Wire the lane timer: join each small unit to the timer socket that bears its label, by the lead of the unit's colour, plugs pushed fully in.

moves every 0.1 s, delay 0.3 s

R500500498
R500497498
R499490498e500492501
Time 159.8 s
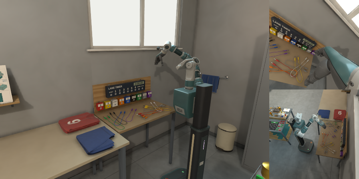C516 R566550684500600500450500587096t515488623i521606624m504606625r487607622l472604602e649545658

R499481498e500482501
R499475498e500476500
R500472498e498476499
R500473498e498477499
R499477498e499479501
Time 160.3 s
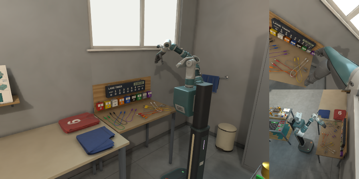C516 R566543684500600500450500587096t515488623i521606624m504606625r487607622l472604602e648539657

R499481498e501480502
R499486498e503482503
R500493498
hold
hold
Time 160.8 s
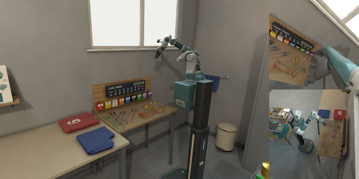C516 R566532684500600500450500587096t515488623i521606624m504606625r487607622l472604602e648528657

hold
hold
B501501501
B505506506
B513515516
B521525529
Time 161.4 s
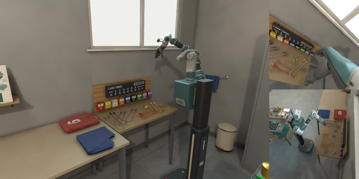C516 R566532684500600500450500587096t515488623i521606624m504606625r487607622l472604602e648527658

B529535540
B535543547
B540548552
B541551556
B541552557
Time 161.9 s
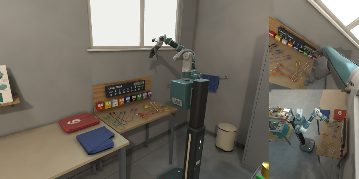C516 R541532680500600500442500582096t515488623i521606624m504606625r487607622l472604602e620527662

B540550555
B537546550
B532539544
B525531535
B518522525
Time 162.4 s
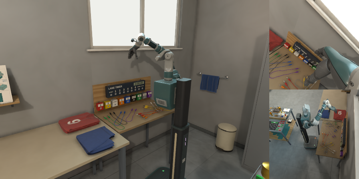C516 R486532665500600500427500569096t515488623i521606624m504606625r487607622l472604602e569527664

B510512513
hold
hold
hold
hold
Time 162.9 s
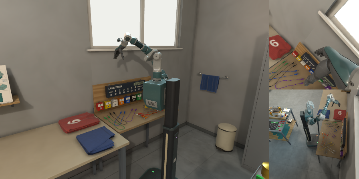C516 R460532653500600500421500561096t515488623i521606624m504606625r487607622l472604602e548527661

hold
hold
hold
hold
hold
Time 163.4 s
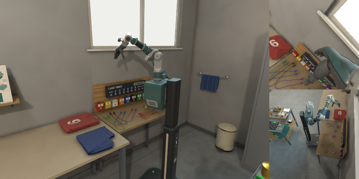C516 R462532654500600500421500561096t515488623i521606624m504606625r487607622l472604602e548527661

hold
hold
Rr500499500
Ri501500500m501500500r500480501l501492504
Ri502500500m502500500r501448487l503463506
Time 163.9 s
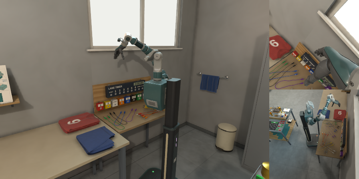C516 R462532654500600500421500561096t515488623i521606624m504606625r487607622l472604602e548527661

Rr502437457l507439486
Ri502500500r502457447l506445457
Rr502485460l504473453
Rr501498486l501496471
Rr500500498l500501491
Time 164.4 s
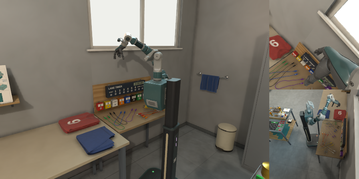C516 R462532654500600500421500561096t515488623i523605624m506606625r489541584l478543590e548527661

Rr500500497l501500497
R500500498r500500498
R500500499501501500500r500500498l500500499
R499501501502502501500r500500498
R498502502503503502500
R497502504504503503500
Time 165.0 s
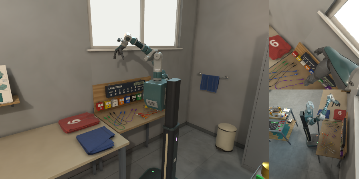C516 R461532654500600500421500562096t515488623i524605624m506606625r490540568l479539560e548527661

R497502505506504503500e499504504
R496502506507505504500e499505505
R495503507507506505500e499505505
R494503509508506506500e501504505
R494502509509506507500e501504505
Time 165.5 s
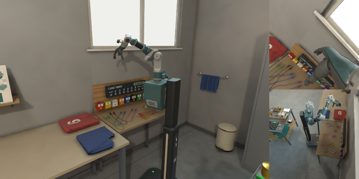C516 R460533658495599509426490566096t515488623i524605624m506606625r490540566l479539560e548528662

R494500508511507509500e501505506
R493499508511506511500e501506507
R493498507512505512500e502506507
R493497506513505513500e502506507
R492495504514504514500e501507507
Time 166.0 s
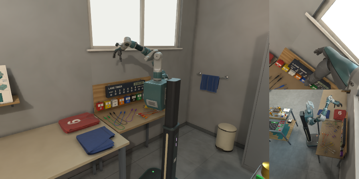C516 R456534664483595526437469571096t515488623i524605624m506606625r490540566l479539560e549530665

R491493501514501515500e501508508
R490491498515499516500e502508509
R490489493516496517500e502509509
R489489488517492516500e501511510
R488489484519489514500e501513512
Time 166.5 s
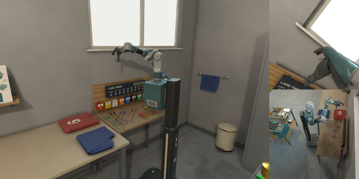C516 R450530667461578549452438562096t515488623i524605624m506606625r490540566l479539560e550533668

R486489480522485512500e500516513
R483491475526481508500e499520515
R481495472533479502500e498524517
R480499471539480498500e496526517
R480504473542482495500e496528517
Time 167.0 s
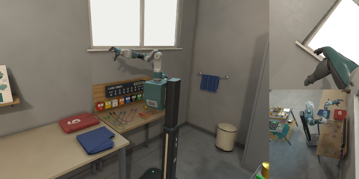C516 R442523660434546559460411524096t515488623i524605624m506606625r490540566l479539560e550540674

R481508477544485494500e496530516
R483511479545487494500e496531515
R484516480546488496500e496530513
R486519480545487498500e496531512
R488525479544487500500e495532511
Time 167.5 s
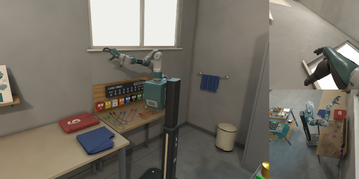C516 R432524647418508557457427447096t515488623i524605624m506606625r490540566l479539560e547553682

R491528479543487502500e495533510
R494533478542486504500e495532508
R498536478540484506500
R502540478538483508500
R506543478536482510500e497532505
